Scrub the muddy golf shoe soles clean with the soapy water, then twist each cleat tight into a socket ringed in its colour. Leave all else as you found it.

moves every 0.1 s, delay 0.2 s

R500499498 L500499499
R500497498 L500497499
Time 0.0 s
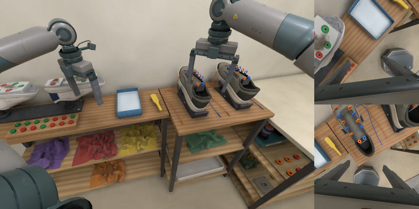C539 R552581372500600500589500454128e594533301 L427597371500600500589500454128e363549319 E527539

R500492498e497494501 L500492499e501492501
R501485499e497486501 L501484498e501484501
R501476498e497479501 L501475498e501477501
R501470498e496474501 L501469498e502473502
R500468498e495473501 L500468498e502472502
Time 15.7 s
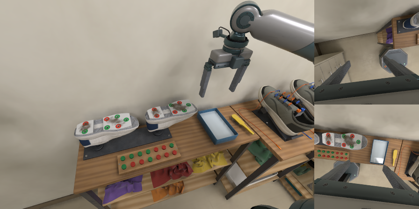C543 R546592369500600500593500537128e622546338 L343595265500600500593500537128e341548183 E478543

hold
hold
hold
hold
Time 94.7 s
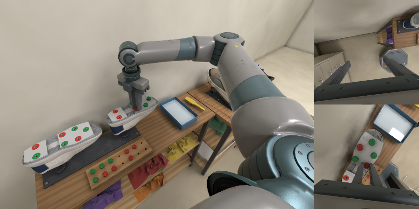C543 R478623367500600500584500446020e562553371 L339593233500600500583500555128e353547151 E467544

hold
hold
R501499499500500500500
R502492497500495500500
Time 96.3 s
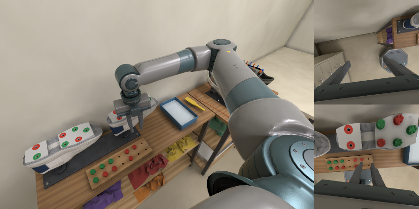C543 R478636342500600500588500548030e557561371 L339594233500600500583500555128e354547151 E467544

R491550489500474501500
R495546493500484501500
R498541496e492524496
R501531499e495516497
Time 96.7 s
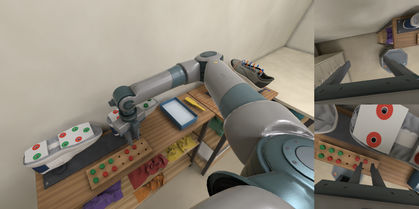C543 R474654338500600499566500575030e551572371 L339594233500600500583500555128e354547151 E467544

R501518500
hold
hold
hold
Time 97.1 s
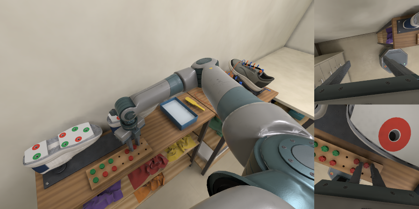C543 R474662337500600500564500577030e551576370 L339594233500600500583500555128e354547151 E467544

R501499499500500500469
hold
hold
hold
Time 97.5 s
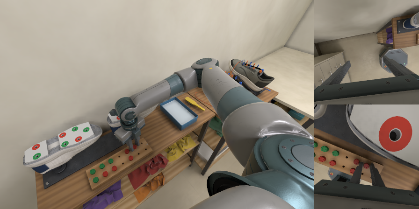C543 R474662337500600500564500577020e550576370 L339594233500600500583500555128e354547151 E467544

R501497500
R501484500
R501468500
R500451500500497500500
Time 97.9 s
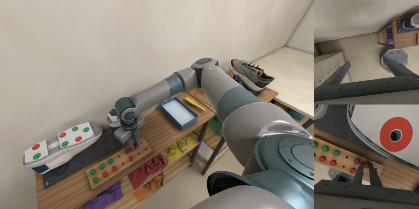C543 R474660337500600500564500577020e550575370 L339594233500600500583500555128e354547151 E467544

R499440500500494500500
R498432501500491500500
R496428502500489500500e496454503
R493427506500487499500
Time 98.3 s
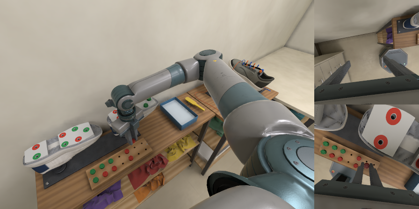C543 R473642338499600500560500580020e551565372 L339594233500600500583500555128e354547151 E467544

R488432512500485499500
R478448526500485499500
R467468541500485500500
R460484552500486500500
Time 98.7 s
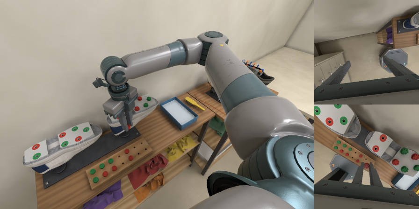C543 R469619342500600500546500589020e548550372 L339593233500600500583500555128e353547152 E467544

R458494555500487501500e470498498
R467507545501490501500
R478516531502494501500
R490517516502497501500
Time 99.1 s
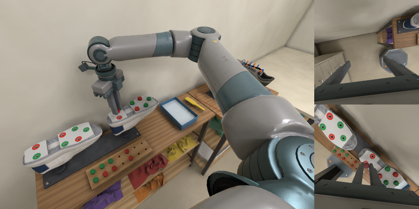C544 R455616359501600498532501595020e540549371 L339594233500600500583500555128e354547151 E467544

hold
hold
hold
hold
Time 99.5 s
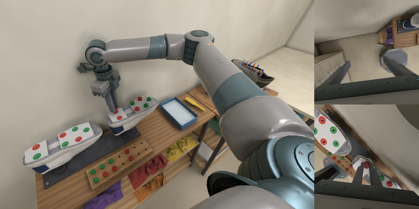C543 R452620363500600500529500596020e537552371 L339594233500600500583500555128e354547151 E467544

R501502499
R501505499
R501506499
R501506499
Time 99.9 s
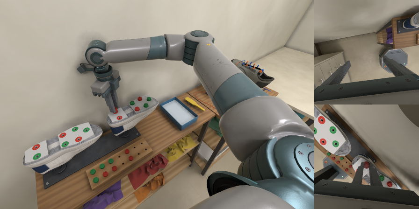C543 R452621363500600500529500596020e537552371 L339594233500600500583500555128e354547151 E467544

R501505499
R502504499500503500500
R501502500500522501500
R502501500500543500500
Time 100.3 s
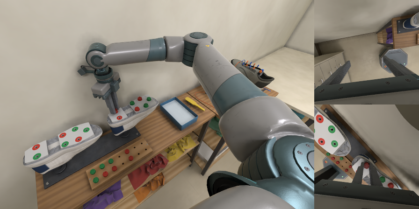C543 R452623363500600500530500595020e537553371 L339594233500600500583500555128e354547151 E467544

R502501500500559500500e500501500
R502501500500565500500
R502501500500567500500
R502501500500564500500e499500500
